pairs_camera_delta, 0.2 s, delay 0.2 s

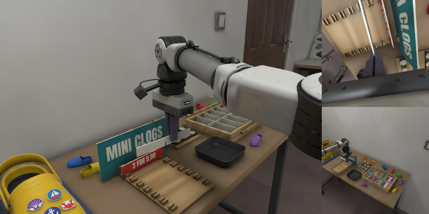R 31 76 624, 3 94 33, -60 -25 76, 2. Base. Camera 385, -3 -94 -33

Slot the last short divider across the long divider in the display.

position x=+64 y=-58 z=+55 rotation rx=+0.2 ry=+15.9 rz=+5.8 grip=-2
